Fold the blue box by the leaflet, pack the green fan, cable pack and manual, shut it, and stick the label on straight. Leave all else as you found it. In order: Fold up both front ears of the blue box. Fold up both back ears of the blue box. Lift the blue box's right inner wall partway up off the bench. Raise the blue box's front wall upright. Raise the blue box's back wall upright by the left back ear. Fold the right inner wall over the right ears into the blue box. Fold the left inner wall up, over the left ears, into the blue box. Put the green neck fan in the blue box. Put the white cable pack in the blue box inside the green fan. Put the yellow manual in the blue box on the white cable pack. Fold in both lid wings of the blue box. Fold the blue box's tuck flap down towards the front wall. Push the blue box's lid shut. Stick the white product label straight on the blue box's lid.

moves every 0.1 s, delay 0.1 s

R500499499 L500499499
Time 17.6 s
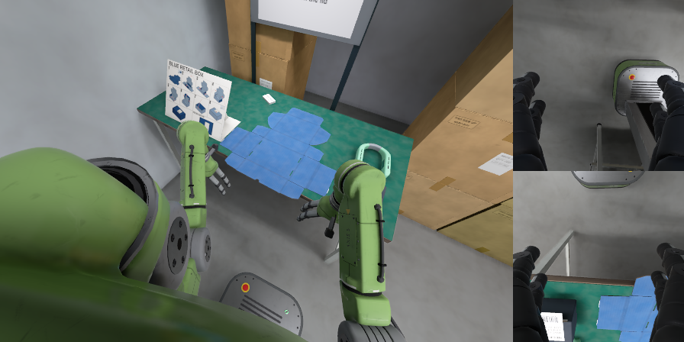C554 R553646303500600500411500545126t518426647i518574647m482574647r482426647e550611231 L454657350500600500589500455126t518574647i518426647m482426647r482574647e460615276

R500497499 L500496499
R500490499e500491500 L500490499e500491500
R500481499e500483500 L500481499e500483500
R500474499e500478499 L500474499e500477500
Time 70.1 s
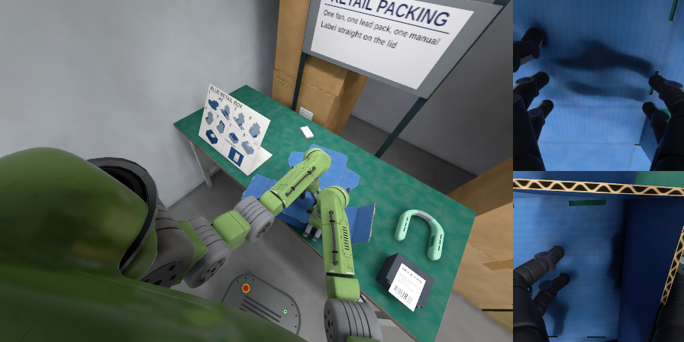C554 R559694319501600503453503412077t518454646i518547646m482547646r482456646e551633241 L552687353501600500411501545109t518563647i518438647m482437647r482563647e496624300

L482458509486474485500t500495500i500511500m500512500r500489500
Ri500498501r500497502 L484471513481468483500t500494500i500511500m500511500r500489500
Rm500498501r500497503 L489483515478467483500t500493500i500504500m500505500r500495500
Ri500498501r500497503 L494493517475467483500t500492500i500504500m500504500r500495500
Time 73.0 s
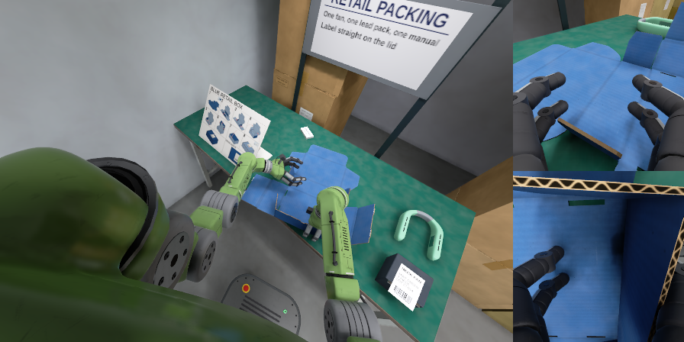C554 R560694319501600503453503412076t518454647i518546646m482546646r482455646e551634241 L551679377595531501501501400074t518545647i518455647m482455647r482545647e473627309

L501514503
L501515502
L500511500500501498500
L499503495500503497500
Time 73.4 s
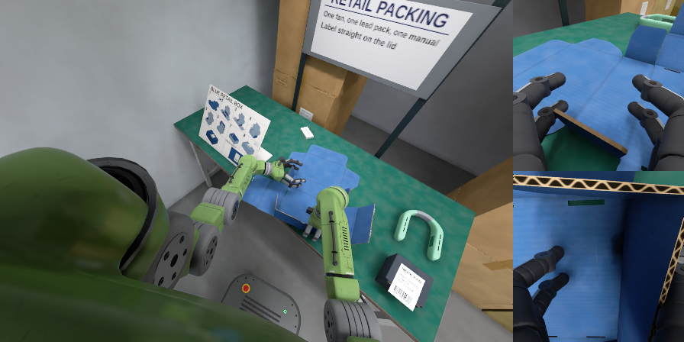C554 R560694319501600503453503412076t518454647i518546647m482546646r482455646e551634241 L551683377595530502502500400074t518545647i518455647m482455647r482545647e473627311

Rr500491501 L496494491500505495500
L495488488500506493500
L495486488499506491500
Rr500490502 L495487488498506490500m500504500
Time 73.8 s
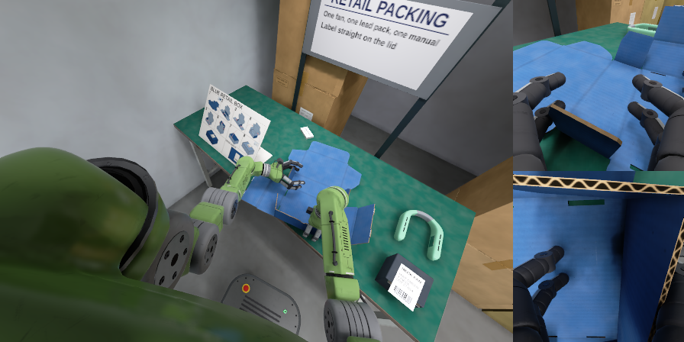C554 R559694319501600503453503412076t518454647i518546647m482546646r482454646e551634241 L550680372597523495495500400074t518545647i518455647m482451646r482545647e472628311

L494487488496507489500m500506501
L493488488494507488500m500508501
Rm500499500 L491489488493507488500m500509501
Rr500489501 L490491487493507491500m500511500
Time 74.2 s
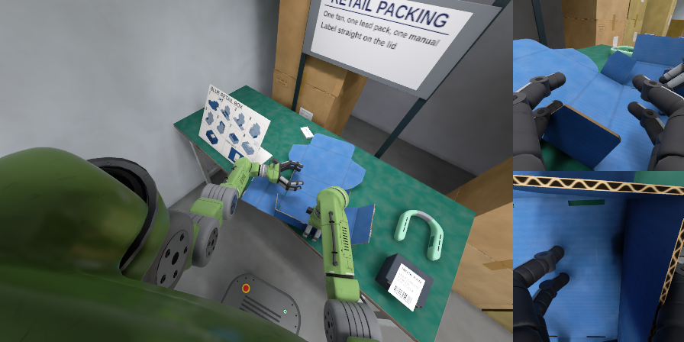C554 R559694319501600503453503412076t518454647i518546647m482547646r482455647e551634241 L548674368599509486487497401074t518545647i518455647m482448646r482545647e472627314

L488492486493508496500m500512500
L488494485494508499500m500513500
L487496484495508500500m500513500
Rr500488501 L487499484496509500500m500513500
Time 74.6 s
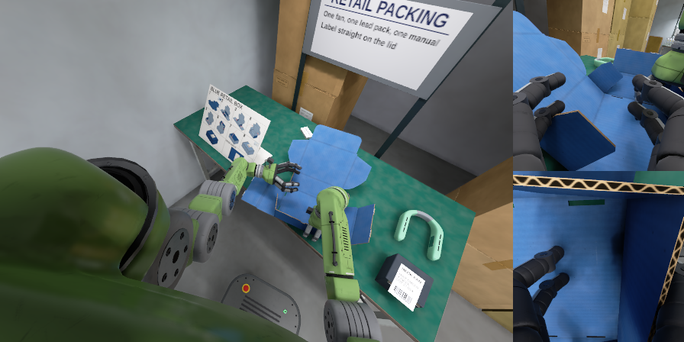C554 R560694319501600503453503412076t518454647i518546647m482546646r482455647e551634241 L543669362597499475475490404074t518545647i518455647m482451646r482545647e471625317

Rm500499501 L487502484497509501500m500512500
L488505483498509500500
L488508482499508500500
Ri500499501 L488510483500508500500
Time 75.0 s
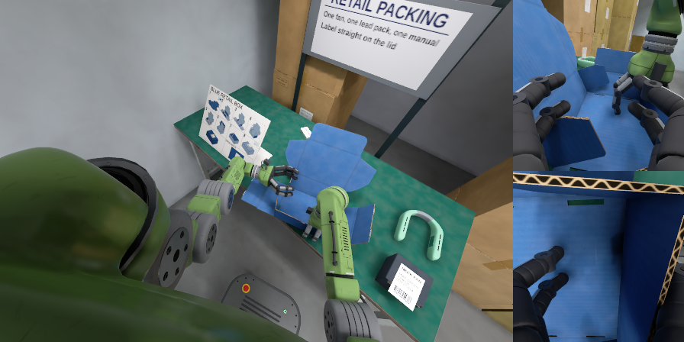C554 R560694319501600503453503412075t518454647i518545647m482546647r482454647e551634241 L538668355593498463463491407074t518545647i518455647m482459646r482545647e470625317

L488512484501508499500m500503501
L489515485503506498500m500500501
L492516486504503498500m500497501
Ri500501500 L498514488503498499500m500495500
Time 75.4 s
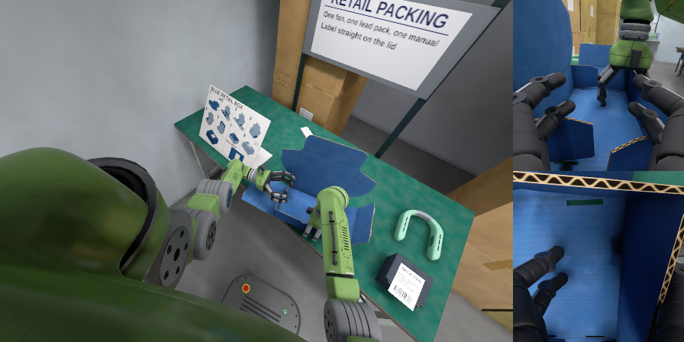C554 R560694319501600503453503412075t518454647i518545647m482545647r482453647e551634242 L534671350590498456456497410074t518545647i518455647m482464647r482545647e469625318

Rm500501500r500490500 L504513489500493500500m500492500
L505513490499494499500m500493500
Rr500491500 L502513492499497499500m500493500r500507500
Lm500493499r500509499
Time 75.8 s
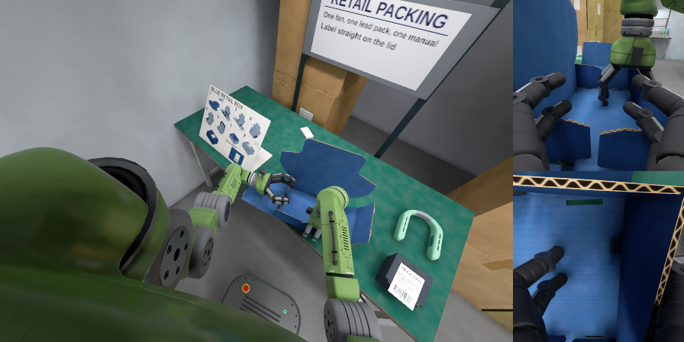C554 R560694319501600503453503412074t518454647i518544646m482545647r482452646e551634242 L535672348593500462462500407074t518545647i518455647m482458647r482539647e467629310

Ri500502501m500502500 Lm500494499r500510499
Ri500502501r500492501 Lm500494499r500510499
Lm500493499r500511499
Ri500503501m500502500 Lr500511499
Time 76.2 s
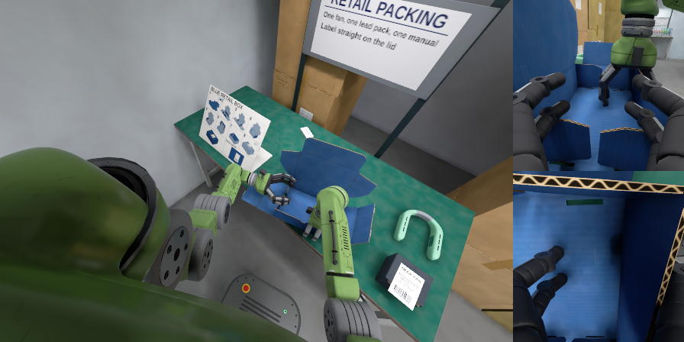C554 R560694319501600502453502412075t518454647i518545646m482545647r482453646e551634242 L535672348593500463463500407074t518545647i518455647m482457647r482541647e467630309

R498512500t500503499i500498498m500501500r500499501 Lm500493500r500511499
R500505500t500508492i500500501m500499500r500508493 Lm500493500r500511499
R500497499497499501500t500511488i500500501m500499500r500513488e500501502 Lr500511499
R498486493t500511486i500500501r500514487e499500496 Lm500494499r500510498
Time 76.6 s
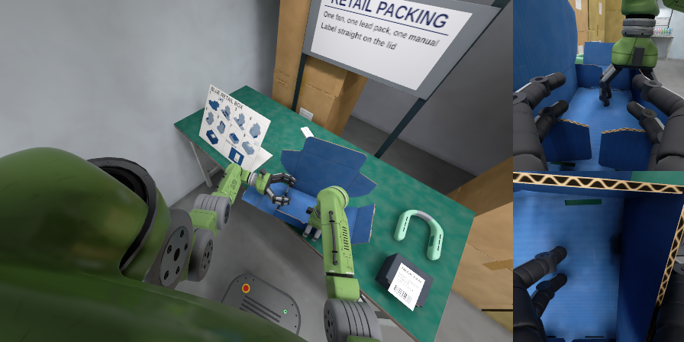C554 R559694318500600501453501412069t518460643i518544646m482545646r482456644e551633242 L535671348593500463463501407074t518545647i518455647m482455647r482545647e467629308

R495475487t500503495i500500499r500506493 Lr500509498
R496464486i500500499r500504494
R500455491i500501500m500501500 Lm500492499
R508451496499505502500r500502497 Lm500492499r500507499
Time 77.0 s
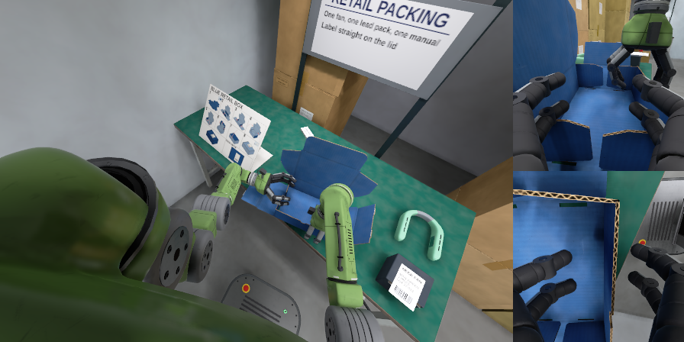C554 R558684314500600501454501411063t518466634i518544646m482544647r482466633e551632238 L535671348593500463463501407074t518545647i518455647m482456647r482547646e467630307

R517453499499512504500
R530464501500523506500t500501498 Lr500506499
R540477502500532509500t500502498
R545484502500536510500
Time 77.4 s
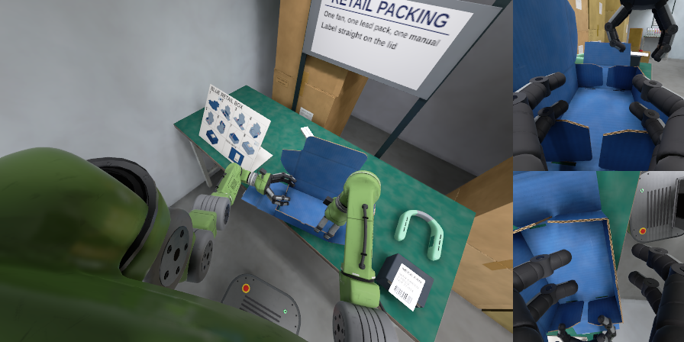C554 R567664312494600502435498424064t518465634i518545647m482545647r482469630e553624239 L535671348593500463463500407074t518545647i518455647m482455646r482547646e467630307

R546486502500536510500t500501499 Lr500505500
R547490501499536510500
R549495499498536511500
R552502497496535512500t500500502i500498500m500498500r500501500 Lm500493500r500504499
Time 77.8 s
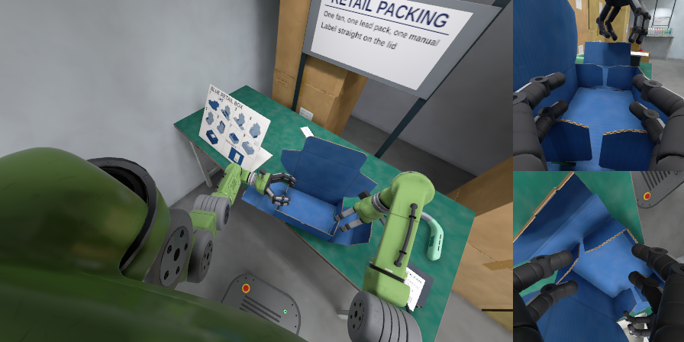C554 R585659312481598508407485466063t518467633i518545647m482545647r482469630e560617242 L535671348593501463463500407074t518545647i518455647m482455646r482547647e467630307

R555509495495534514500t500503505i500485499m500484499r500509498
R556512494494533514500t500497504i500498499m500498498r500500501
R555512492494533513500t501500498i500495492m500495491r500498501
R548510493495529511500i500495484m500495485
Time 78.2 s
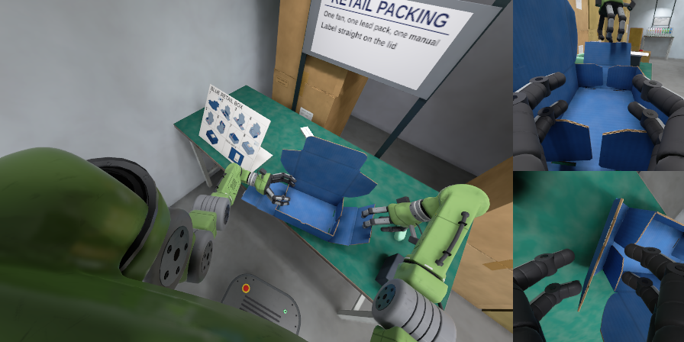C554 R607662309466593514408464515056t518467637i518538646m482537645r482472630e572612246 L535671348593501463463501407074t518545647i518455647m482454647r482545646e467630307

R538509495496523509500t500501496i500493486
R522505498498514505500t500501498i500498494m500498494
R508502501t500501498i500499497m500500497
R500501502m500500499
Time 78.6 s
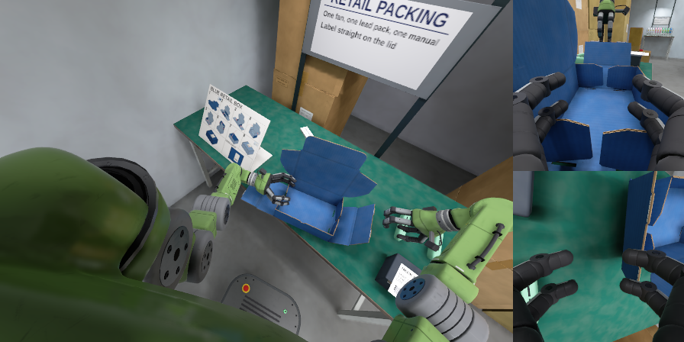C554 R620664307460589521421455541049t519467632i518532633m482532632r482468631e583609248 L534671348593501463463501407074t518545647i518455647m482455647r482545646e466630307

Rt500507501i500487494m500487495r500513495 Lm500493499
Rt500498502i500500499m500500499r500500499
Rt500500499r500498500 Lr500506500
R499501502
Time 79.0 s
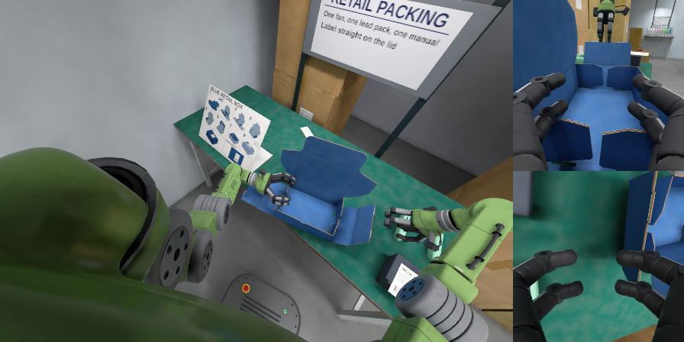C554 R620664307461590521420456541039t519471632i518525629m482526629r482475628e584609248 L535671348593500463463501407074t518545647i518455647m482455647r482545646e467630307

R499501503t500500498m500503501r500497501
hold
hold
hold
R499515502502500505500 Lr500505499
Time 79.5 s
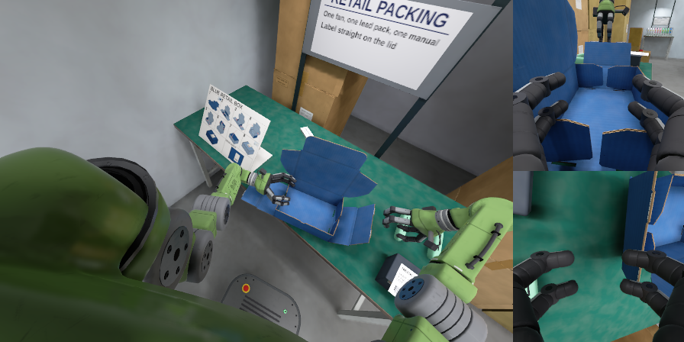C554 R620665308461590521420456541047t519469631i518531630m482532631r482469630e583609248 L535671348593501463463501407074t518545647i518455647m482455647r482546647e467630307

R498529502505500510500
R496538503507500514500
R492536506508500515500 Lm500494498
R481526511508500517500
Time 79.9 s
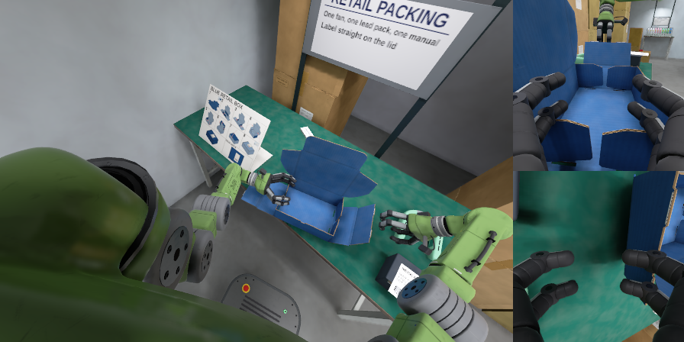C554 R619672308453585524424447539047t519469631i518531630m482532631r482469630e588612249 L535671348593500463463501407074t518545647i518455647m482454647r482545647e467630307

R471511516508500517500e503508503
R466499519508501515500 Lm500493499r500506499
R464495518508501514500 Lm500492500
R464493515507500514500
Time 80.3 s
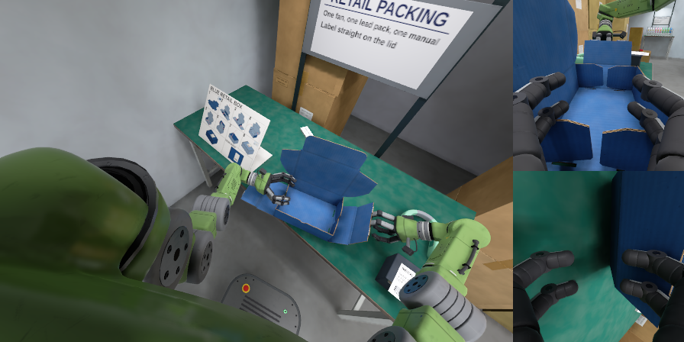C554 R610679313434568533440426531047t519469631i518531630m482532631r482469630e589615251 L534671348593501463463501407074t518545647i518455647m482456646r482545647e466630307

R463494511507500514500 Lr500507499
R461496507506500513500
R460497504505500510500
R459498504 Lr500507499
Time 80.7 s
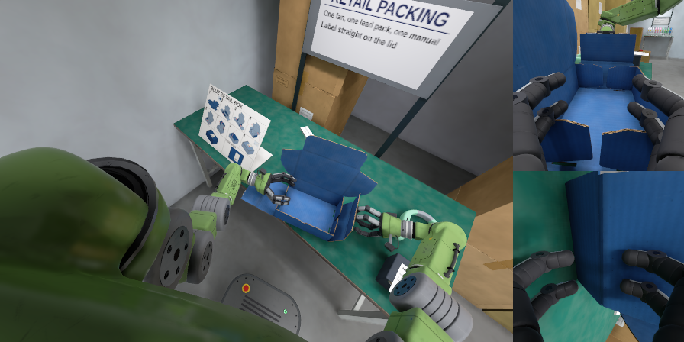C554 R595676318423550540456413523047t519469631i518531630m482531631r482469630e585617250 L534671347593500463463501407074t518545647i518455647m482454646r482545647e467630307

R461499504499500498500
R471501506494500488500
R482503506490500481500 Lr500508499
R490504506488499477500 Lm500494500
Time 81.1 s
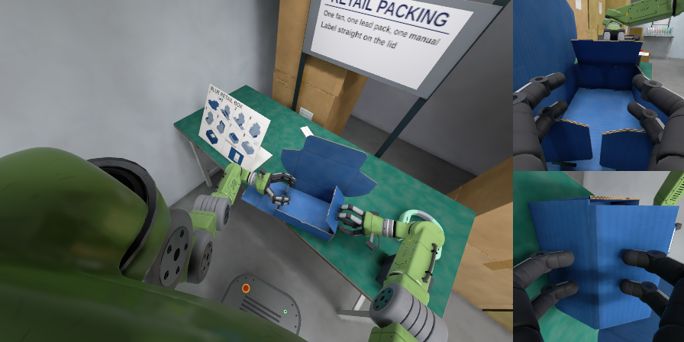C554 R578675320424551540455414523047t519469631i518531630m482531630r482469630e573620245 L535671348593500463463501407074t518545647i518455647m482454646r482545647e467630307

R493505505488499476500
R494507505488500476500m500501501
R495509504488501476500
R496510503490502476500i500501501
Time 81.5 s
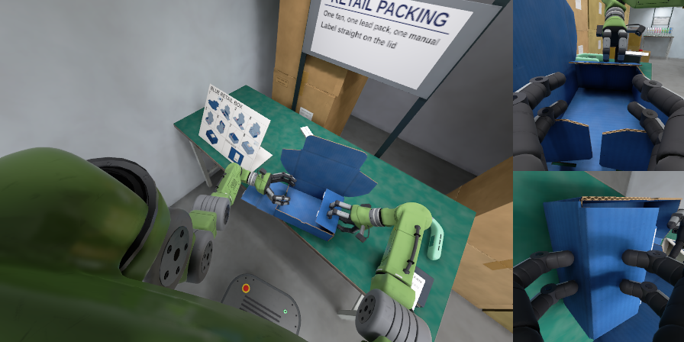C554 R575677321445579528430438536047t519468630i518531630m482531630r482469630e564619242 L534671348593500463463501407074t518545647i518455647m482454647r482545647e467630307

R496512503493502475500 Lm500495500
R498514503499504475500
R499516504504505475500t499500500
R501517505509505475500i500500501 Lm500495499r500508499
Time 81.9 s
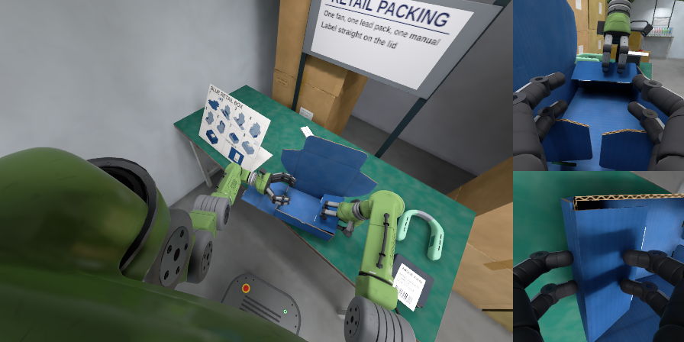C554 R575681322477595522415469543048t519468631i518532630m482532631r482469630e557621239 L535671348593500463463501407074t518545647i518455647m482454647r482545647e467630307

R502517508511504476500
R504518510512502477500i500499501
R504517511512501479500t500501500 Lm500495499
R503512508508501487500i500498500
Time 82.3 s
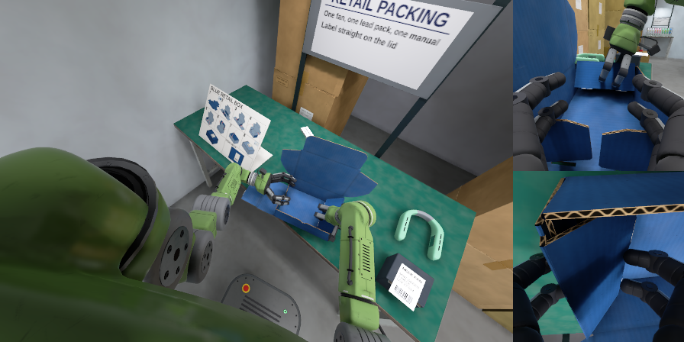C554 R577687325511593535411493545049t518468631i518533631m482532631r482468630e551626229 L535671348593500463463501407074t518545647i518455647m482455647r482545647e467630307

hold
R501503503501500499500t500502500
hold
Rt501502500i500498499
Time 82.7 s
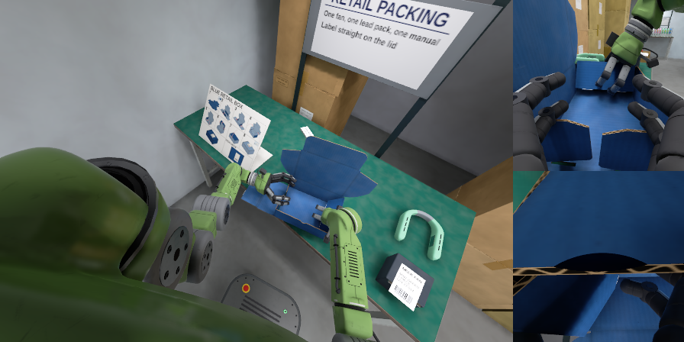C554 R578690327521588542411500546049t518468631i518532631m482532631r482468630e550629226 L535671348593500463463501407074t518545647i518455647m482455647r482545647e467630307

Rt501500501i500499500m500498499 Lr500508500
R501502501i500500501m500495500
R502503501t500499501
R503503500m500495500 Lm500494499
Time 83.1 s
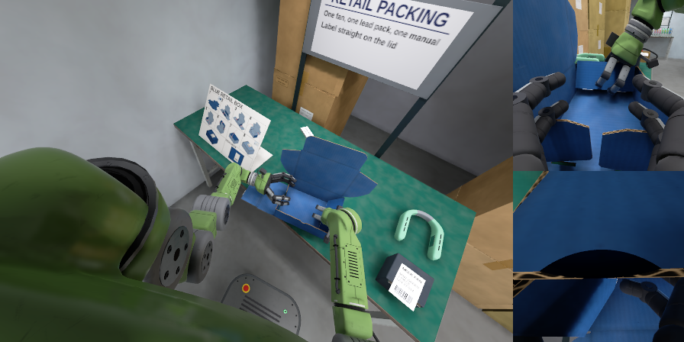C554 R578690327521588542411500546049t519468631i518532631m482530631r482468630e550629225 L535671348593500463463501407074t518545647i518455647m482455647r482547647e467630307

R504503500m500495500 Lr500506499
R504502500m500495500r500500501
R504502500i500499500m500495500r500499500 Lm500493500
R504502499m500499500r500501500 Lr500505499
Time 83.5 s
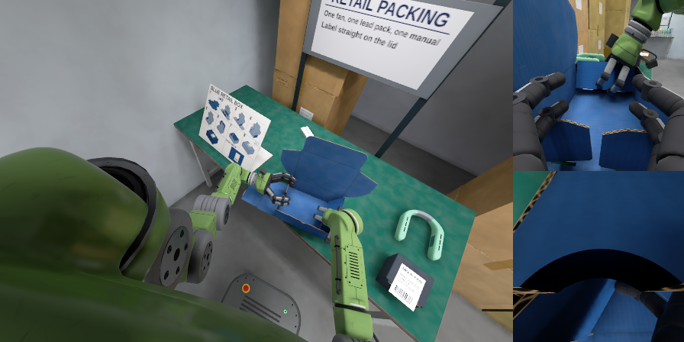C554 R579691326521588542411500546050t518467632i518534632m482525631r482468631e550629225 L535671348593500463463501407074t518545647i518455647m482455646r482547647e467630307

R504503499t500509497i500486495m500488494r500513495
R504503500t500518493i500473488m500476486r500526488 Lr500505498
R504503500t500523489i500466481m500469479r500531482
R505502499t500515493i500473485m500475483r500522487
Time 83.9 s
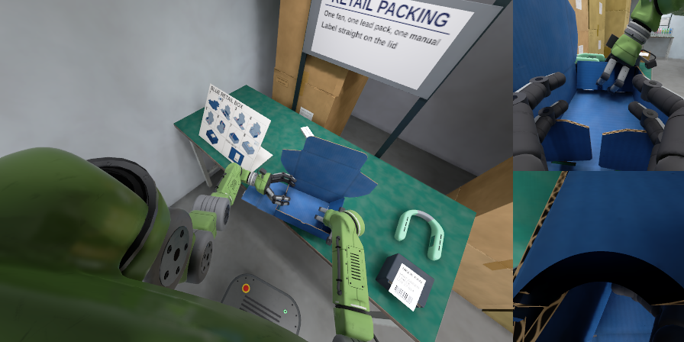C554 R580691325521588542411500546034t518475629i518526630m482519628r482478627e550629225 L535671348593500463463501407074t518545647i518455647m482455647r482546647e467630307

R503502499t500515494i500482492m500478488r500524488 Lm500493499r500506499
R500502499t500511497i500493500m500483492r500520491
R501501499t500510496m500482491r500520490
Rt500509494i500492498m500481488r500520487
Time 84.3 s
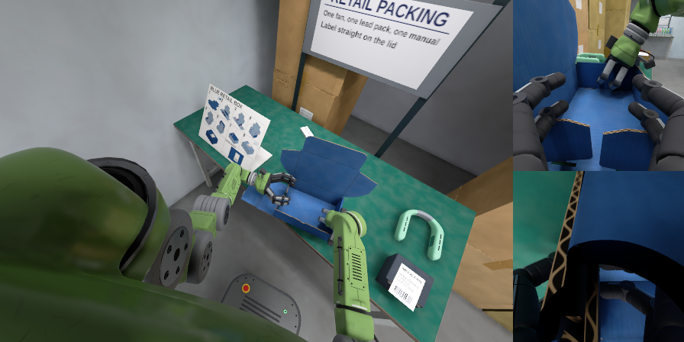C554 R581692325522588542411500546006t518486627i518508623m482508625r482486626e550629225 L534671347593501463463501407074t518545647i518455647m482455647r482546646e467630307

R501503501i500491496m500481486
R501504501t500509493r500520485
Lr500507500
Ri500492497
hold
Rm500480486
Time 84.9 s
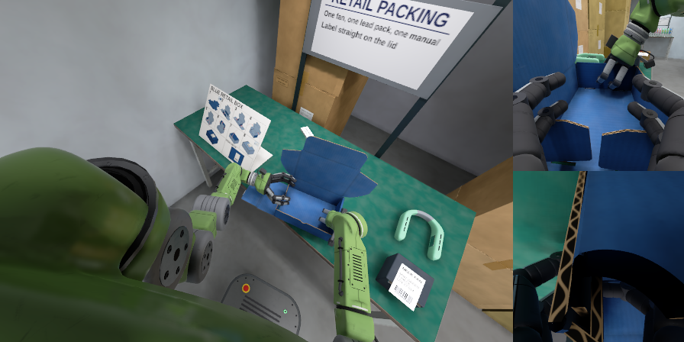C554 R582691325522588542411500546006t519487627i518509624m482508626r482487627e550629225 L535671348593500463463501407074t518545647i518455647m482454647r482545646e467630307

Ri500492498r500521484 Lm500494499
R500505501t500507494i500494499m500482488r500518486
R500509501t500503496i500500502m500487492r500514490 L499516494
R499514500t500501498i500504504m500490495r500510493 L499518494
R499518499t500500499i500507504m500493497r500508495
R499522498t500498501i500507504m500494499r500506497 L500518493
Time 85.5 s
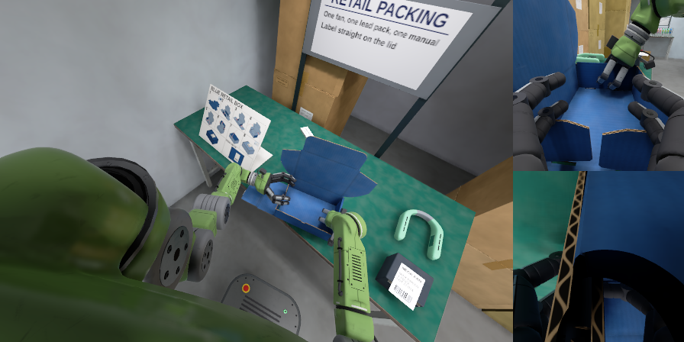C554 R582692326522587543411500545008t519487625i518510627m482508625r482486625e550630225 L535671349593501463463501407074t518545647i518455647m482455647r482546647e467629309

R500525497t500497502i500500497m500496499r500503500
R500527497i500498496r500502501
R500527497t500498501i500498497m500497499r500502501
R501527497t500501500i500498499m500495499r500505500
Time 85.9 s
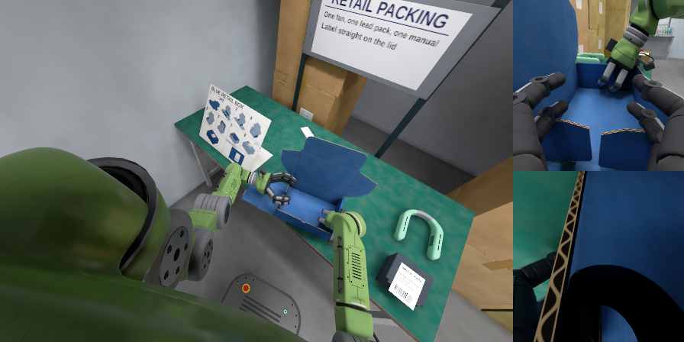C554 R583694326521589541411500546013t519484627i518512626m482508626r482485626e551630227 L535671349593501463463501407074t518545647i518455647m482455647r482544647e468629309

Rt500506500i500495500m500491499r500509499 Lr500508498
Rm500492499 Lr500509498
R502526498 Lr500510498
Lr500512499
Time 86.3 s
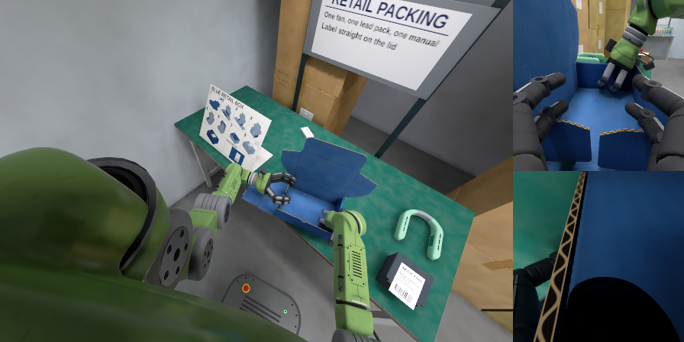C554 R583694326520590539411500546006t519486628i518509626m482507628r482486628e552630228 L536671349593501463463501407074t518545647i518455647m482455646r482542647e469629310

Ri500499500 Lr500513499
R501524499
R501514500 L500515494m500493500r500513498
R501503502 L500513494r500513498
R501501503 Lr500513498
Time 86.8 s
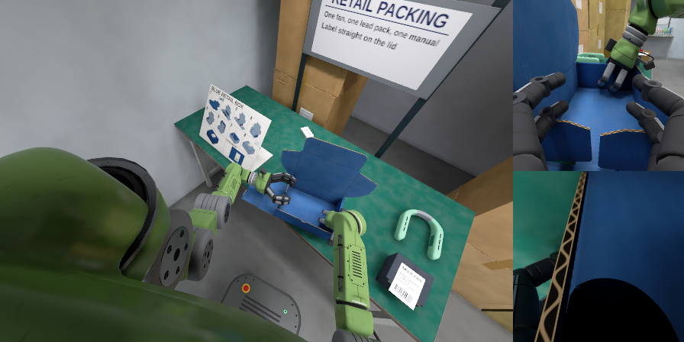C554 R582694325521590539411500546006t519487628i518509626m482508629r482486628e551629228 L535671349593501463463500407074t518545647i518455647m482455647r482544647e468629309

Lm500492499r500512498
L499512492
Rm500491495 Lm500492499
hold
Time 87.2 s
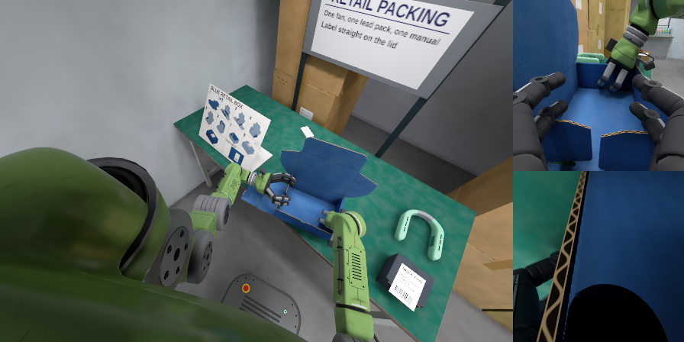C554 R582694324521589540411501546006t519487629i518509627m482508629r482487629e550629225 L535671347593501463463500407074t518545647i518455647m482454647r482547646e467630307

R500502503t500502498m500493496r500506497 L499511494r500508499
R500499503501500500500t500501500i500499500m500498499r500502499 L496505494
R500496503499500501500t500499500i500501500m500501500r500499500 L491497495500501500500r500507499
R500492503498499502500t500499500i500502500r500499500 L479490503504500507500m500497500r500505500
R500490501496499502500t500498500i500502500m500502500r500498500 L468484510508500514500r500501500
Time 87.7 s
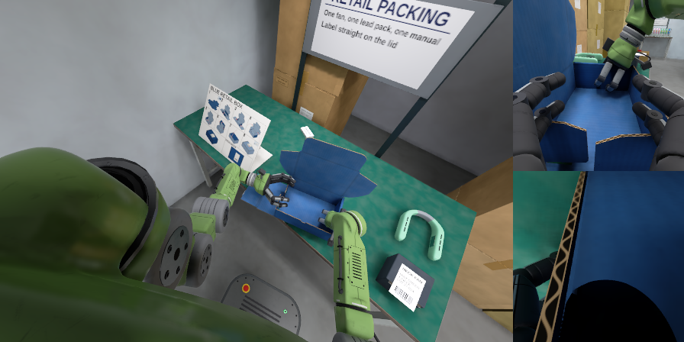C554 R581693324521590539411500546007t519486629i518509627m482508630r482486629e550629225 L533670346593501462462500407074t518545647i518455647m482450646r482551646e466630304

R499489499496500502500t500498500i500503500m500502500r500498500 L463481512510500517500m500505500r500494501
R499491498497500502500t500494500i500506501m500508500r500494500 L467484510508500516500m500506500r500492501
Rt500489501i500513502m500515500r500489501 L480491507505500511500r500492501
R500499499499500501500t500485502i500518503m500520500r500484503
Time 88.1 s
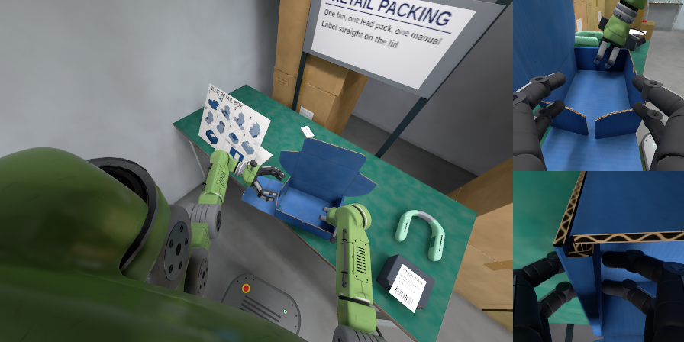C554 R581689324517592534411500545014t519483629i518512627m482512630r482483629e551627227 L519664350590525464463502407074t518545647i518455647m482451646r482550646e462627298

Rt500485507i500521510m500521508r500481511
Rt500485513i500521517m500520515r500481516
R500501499t500486514i500518515m500516515r500487512
Ri500511509m500511509r500491507
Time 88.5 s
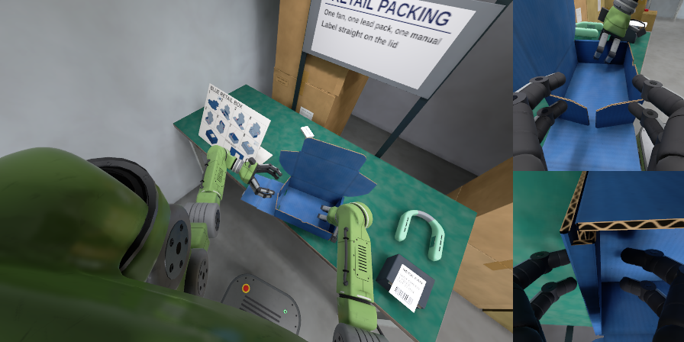C554 R581689323517593533411500545054t519465637i518535637m482535637r482463639e551627228 L518664351589530465462502407074t518545647i518455647m482454646r482546647e461626298

R500500498 L499499497
R500500497 L499498496
R500500497
Rt500498500
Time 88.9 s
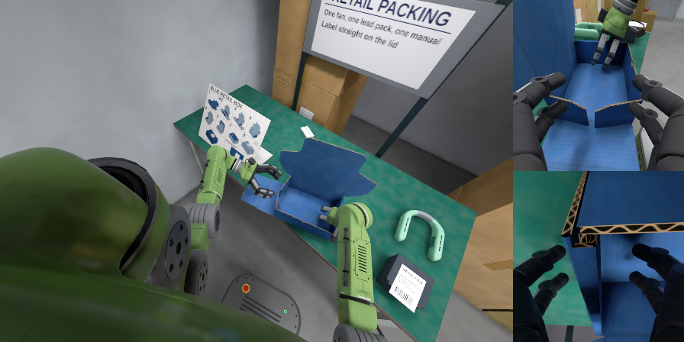C554 R581689323517593533411500545074t519456647i518546646m482546646r482454646e551627228 L517664351589529465462502407074t518545647i518455647m482454646r482546647e461626298

hold
hold
R500500499498500500500 L493501503509506501500t500502500i500501500m500501500
R499500499495500501500 L485501509519512502500t500496497i500506493m500507494r500494494
R498500501494500502500 L479500514526516504500t500492491i500512485m500512486r500489486
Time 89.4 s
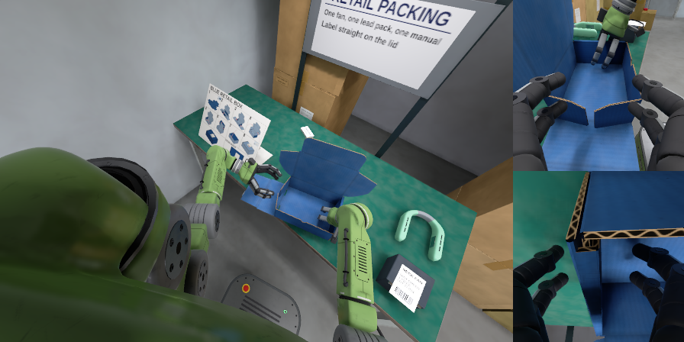C554 R581689323517593532411500545076t519454647i518546646m482546646r482454646e551627228 L516664351588531463460506409074t518545647i518455647m482454646r482546647e461625299

R498500501494500502500 L477501515528518504500t500489487i500512485m500513485r500487485
R498500500494501502500 L476501515529518504500t500488487i500510490m500511490r500489489
R498500500494501502500 L476501514529519505500t500491492i500510496m500511496r500489495
R498499500494500502500 L477501513530519505500t500494496i500510499m500510499r500490498
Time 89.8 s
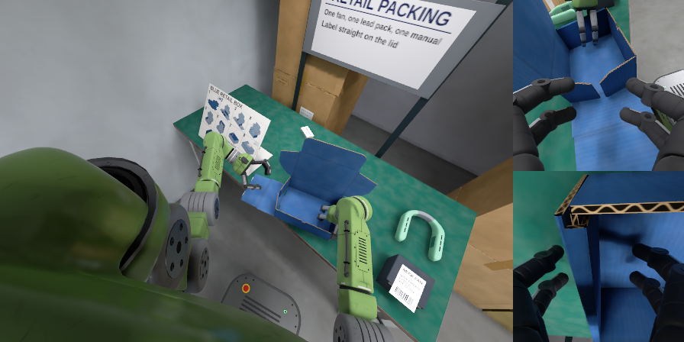C554 R580689323514596524411502546076t519454647i518546646m482546646r482454646e552625233 L507665357576550459439536429049t518534635i518469632m482469632r482531632e460622306

R498499500493500502500 L479503512529519505500t500497498i500512499m500511499r500489499e501497503
R498499501492500503500 L482507511528520507500t500495499i500506499m500506499r500495499e502498501
R499499501492500503500 L484511510526521508500t500494500i500505500m500506500r500495500
R499500500492500502500 L488518508525523510500t500492500i500504500m500505500r500495500
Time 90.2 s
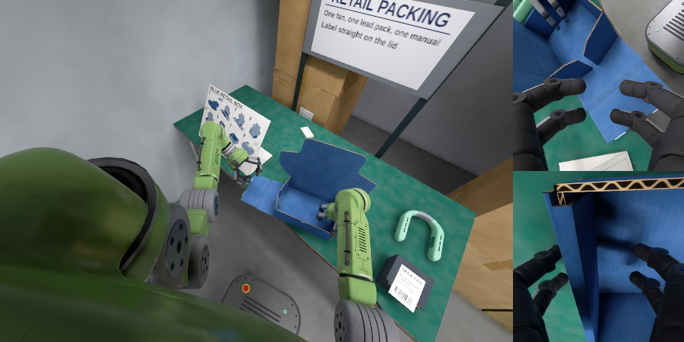C554 R579690323512598516411503546076t519454647i518546646m482546646r482454646e554623239 L498667362563569464423552462033t518528630i518480631m482479631r482521631e460622307

R499499501493500502500 L492522507524524512500t500493500i500501500m500501500r500498500
R498500501494500502500 L495526504522524513500t500496498i500509496m500508496r500492496
R499500500494501502500 L495528502521524513500t501500500i500501500m500501500r500498500
R498499499494501502500 L496526501519522512500t500499500m500501500r500499500
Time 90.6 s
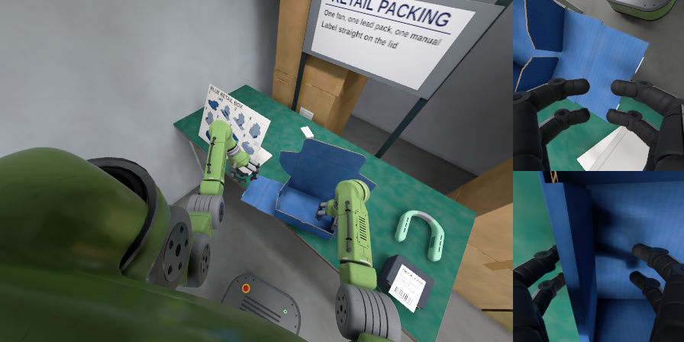C554 R579690324508600504411505545076t519454647i518546646m482546646r482454646e555621246 L493677366539589476410542513019t518519630i518484630m482484630r482516630e463628304

R499499500495500501500 L497522501517518511500t500492497i500509495m500510495r500490496
R499499499497500501500 L498513501511511507500t500498501i500499501m500499501r500501501
Lt500497500i500504499m500504499r500496499
R500499499 Lt500501502i500494503m500494503r500506503
